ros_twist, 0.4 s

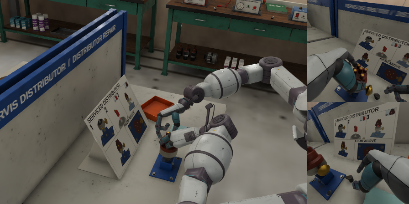R 722 -209 46, -12 65 -75, 98 19 1, 19, tips 21 31 153, 23 85 155, 9 54 93. L 672 -40 150, 47 -48 -74, -72 -70 0, 33, tips 25 -20 153, 25 -90 155, 9 -56 79. Camera 505 1035 1005, 19 -83 -53, -96 -27 8

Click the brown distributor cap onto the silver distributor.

right_twist: {linear: {x: 0.000, y: 0.000, z: 0.000}, angular: {x: 0.00, y: 0.00, z: 0.00}}
right_gripper: {position: 0.019}
right_thumb: {thumb_x: 0.000, thumb_y: 0.000, thumb_z: 0.000}
right_index: {index_x: 0.000, index_y: 0.000, index_z: 0.000}
right_middle: {middle_x: 0.000, middle_y: 0.000, middle_z: 0.000}
left_twist: {linear: {x: 0.000, y: 0.001, z: 0.025}, angular: {x: 0.00, y: 0.00, z: 0.00}}
left_gripper: {position: 0.018}
left_thumb: {thumb_x: 0.000, thumb_y: 0.000, thumb_z: 0.000}
left_index: {index_x: 0.000, index_y: 0.000, index_z: 0.000}
left_middle: {middle_x: 0.000, middle_y: 0.000, middle_z: 0.000}
